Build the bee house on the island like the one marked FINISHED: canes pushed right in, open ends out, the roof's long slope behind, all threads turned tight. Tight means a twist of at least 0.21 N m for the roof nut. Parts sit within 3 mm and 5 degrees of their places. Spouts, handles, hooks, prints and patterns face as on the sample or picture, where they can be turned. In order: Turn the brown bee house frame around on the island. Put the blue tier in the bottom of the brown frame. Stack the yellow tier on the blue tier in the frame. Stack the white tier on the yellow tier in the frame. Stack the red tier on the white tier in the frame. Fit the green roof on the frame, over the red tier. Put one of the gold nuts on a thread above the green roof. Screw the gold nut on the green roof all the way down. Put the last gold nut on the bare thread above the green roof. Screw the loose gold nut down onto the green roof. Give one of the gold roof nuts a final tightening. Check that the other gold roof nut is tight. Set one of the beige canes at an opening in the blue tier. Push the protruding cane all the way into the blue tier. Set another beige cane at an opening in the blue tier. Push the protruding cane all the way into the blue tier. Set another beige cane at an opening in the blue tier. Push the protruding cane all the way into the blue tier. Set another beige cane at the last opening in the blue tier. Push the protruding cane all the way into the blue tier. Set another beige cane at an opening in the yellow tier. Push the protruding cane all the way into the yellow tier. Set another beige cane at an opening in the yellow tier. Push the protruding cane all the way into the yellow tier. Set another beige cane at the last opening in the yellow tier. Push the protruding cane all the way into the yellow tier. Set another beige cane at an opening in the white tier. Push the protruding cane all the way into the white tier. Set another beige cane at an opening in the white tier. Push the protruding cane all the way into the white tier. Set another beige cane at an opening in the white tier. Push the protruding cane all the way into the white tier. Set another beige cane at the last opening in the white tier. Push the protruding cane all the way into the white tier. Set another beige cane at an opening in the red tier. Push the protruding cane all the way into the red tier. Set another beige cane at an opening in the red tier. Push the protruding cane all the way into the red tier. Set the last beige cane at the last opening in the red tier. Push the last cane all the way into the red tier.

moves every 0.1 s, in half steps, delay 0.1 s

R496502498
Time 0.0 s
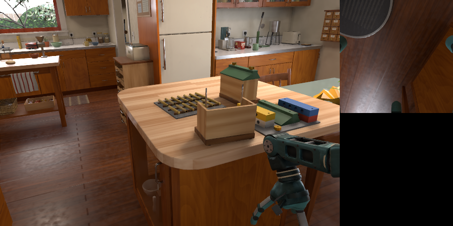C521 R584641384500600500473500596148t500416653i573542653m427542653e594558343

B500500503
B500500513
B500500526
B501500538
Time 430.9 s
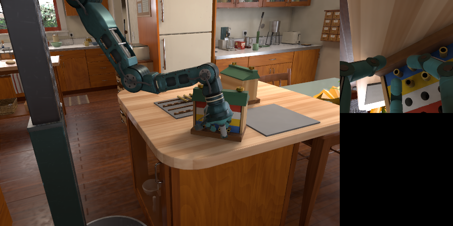C521 R550597457522585549485454587036t500474653i523513652m477513653e473548467

R464500492502512502500
R448502513504520502500i502501500
R428504541506532504500
R413502565510540508500
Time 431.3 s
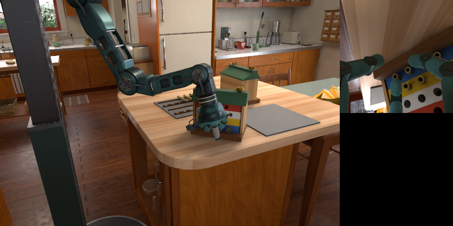C521 R541597457527584547496452588042t500470653i526515652m475515653e462553471

R407504577512544508500m499500500
R407506583514546508500
R413508589518548508500
R425508595520550508500
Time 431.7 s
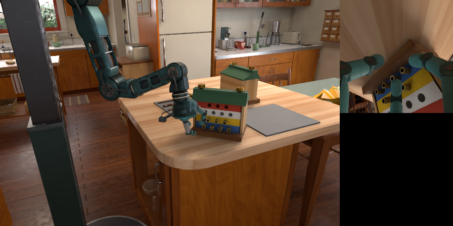C521 R521598474538582543528445579043t500470653i526515652m474515653e441559481

R447508603524552510500
R469508614530554512500
R497508620532556514500
R521506620532556516500
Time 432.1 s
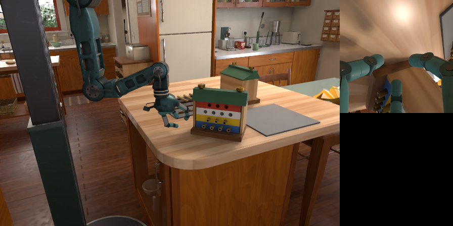C521 R511600497549577540559437550043t500470653i526515652m474515653e430560483

R541500618532554520500
R553494615532554524500
R561486611528554530500
R565480607524554534500
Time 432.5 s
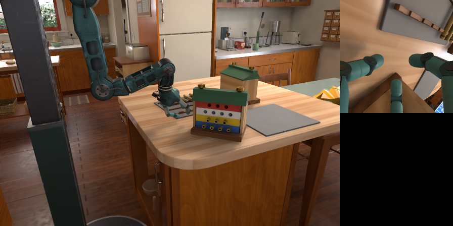C521 R520599521553578535581442507043t500470653i526515652m474515653e445559487

R563470599520554538500
R557462593514554542500
R551454585508552544500
R547448577504552544500
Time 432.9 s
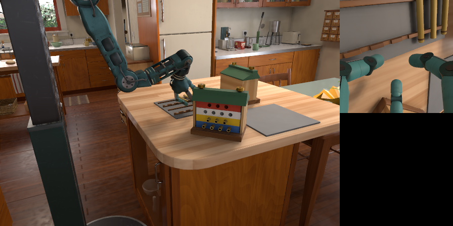C521 R532593541540588524589469466043t500470653i526515652m474515653e468550499

R543446568498552544500
R537444564494552544500
R535444560490550540500
R531448552488546536500
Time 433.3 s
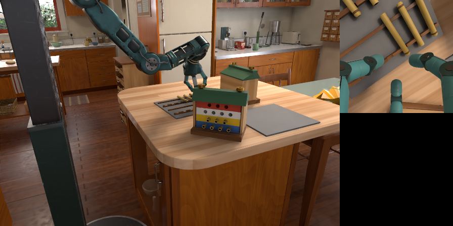C521 R540582556516598510575494434043t500470653i526515652m474515653e488533511

R520460536490534526500
R510476522492522514500
R504490508496510506500
R502496502
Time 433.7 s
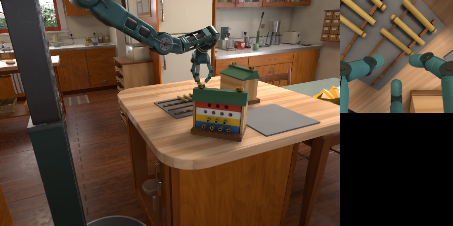C521 R544574563501600500558500419043t500470653i526515652m474515653e496520518

hold
hold
hold
hold
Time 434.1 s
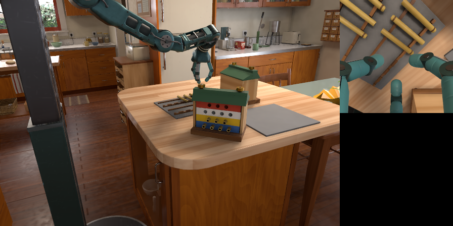C521 R544574563500600500558500419043t500470653i526515652m474515653e496520518

R500504498
R498516498e500518498
R498532500e500534500
R500544500e500542500
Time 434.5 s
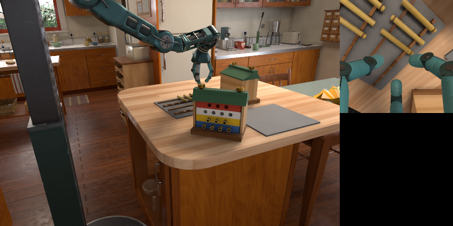C521 R544577563500600500558500419043t500470653i526515652m474515653e496523517

R502548500e500542500
R502548500e500542500
R500544500e500542500
R500540500e500542500
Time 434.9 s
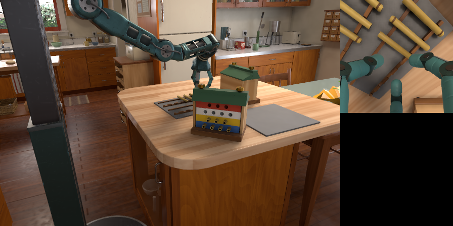C521 R544587563500600500558500419043t500470653i526515652m474515653e496533517

R500540500e500542500
R500538500e500542500
R500528500e500540500
hold
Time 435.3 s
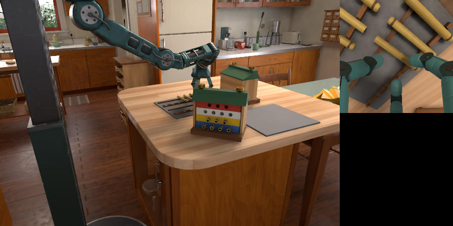C521 R544596563500600500558500419043t500470653i526515652m474515653e496542517

hold
hold
hold
hold
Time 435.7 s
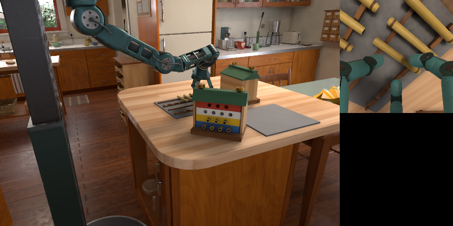C521 R544596563500600500558500419043t500470653i526515652m474515653e496542517

R500504500498494496500
R498506500494484492500
R496506500488470488500
R494508500482458484500
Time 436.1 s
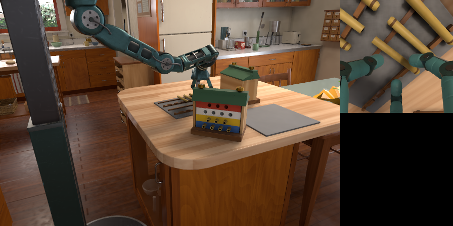C521 R544597562505600497565495424043t500470653i526515652m474515653e495542519

R494510500482460484500
R494510500486470488500
R498510500492484492500
R500510500496492496500
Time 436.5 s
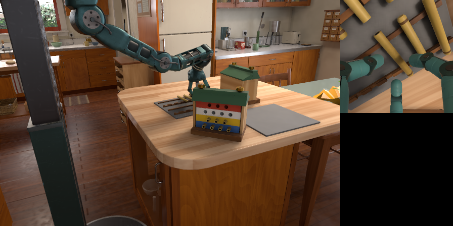C521 R543599562517598489581480444043t500470653i526515652m474515653e492543523

R500506498
hold
hold
hold
R500518500t500505500i496497500m505497500
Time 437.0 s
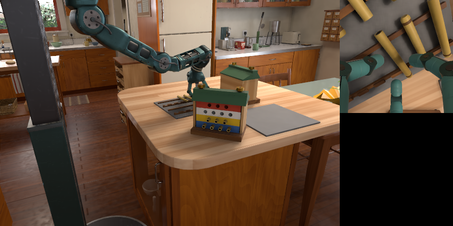C521 R543600562518598488581478446043t500470653i526515652m474515653e492543523

R500534500500502502500
R500532500t500505500m505497500
R502520500500500500500t500503499i497498499m504498498
R500510500t500509496i488493495m512493494
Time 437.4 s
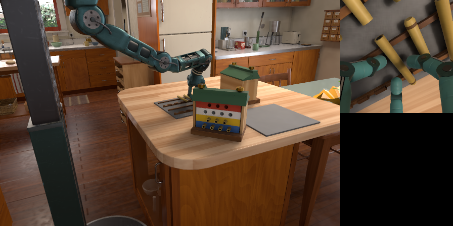C521 R543606562517598488581479446033t500476653i522513652m479512653e493542523

Rt500502499i498499499m503498499
Rt500506498i492495497m508495497
Rt500505499i494496497m506496498
hold
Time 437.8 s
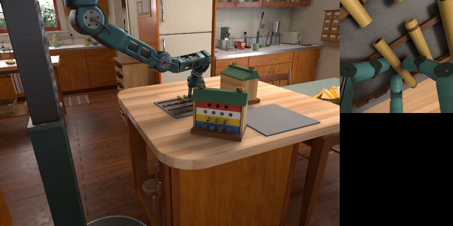C521 R543607562517598488581479446019t500481650i516509650m486508650e492542523

R500502500t500503499i495497498m503498499
Rt500504499i492495497m505497498
R498500498t500507497i488493494m508495495
hold
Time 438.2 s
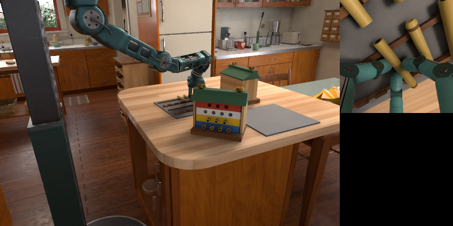C521 R543607562518598488581479446015t500484650i516509650m489506649e492542523

Rt500508497i487492494m510494495
Rm509495496
hold
hold
